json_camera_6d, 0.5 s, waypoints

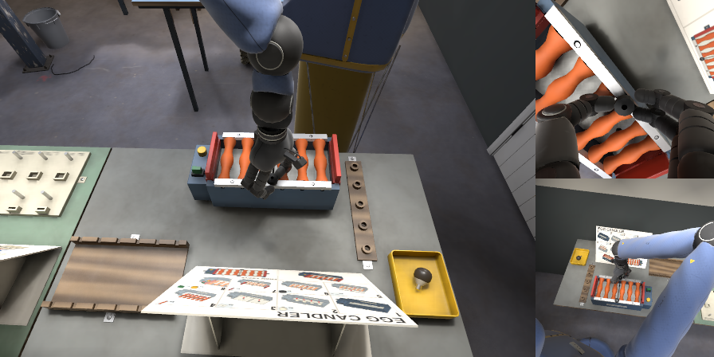R 12 8 741, 2 56 83, -69 61 -39, 26, tips 0 -25 159, 15 23 160, -15 23 160. Base. Camera 1570, -2 -56 -83
{"arm": {"position": [0.012, 0.008, 0.741], "rotation": [0.724, 0.566, -0.394, -0.689, 0.607, -0.395], "gripper": 0.026, "thumb": [0.000, -0.025, 0.159], "index": [0.015, 0.023, 0.160], "middle": [-0.015, 0.023, 0.160]}, "base": [0.000, 0.000, 0.000]}

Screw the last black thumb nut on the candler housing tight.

{"arm": {"position": [0.012, 0.009, 0.741], "rotation": [0.724, 0.566, -0.395, -0.690, 0.607, -0.395], "gripper": 0.022, "thumb": [0.000, -0.028, 0.159], "index": [0.015, 0.012, 0.160], "middle": [-0.015, 0.018, 0.161]}, "base": [0.000, 0.000, 0.000]}
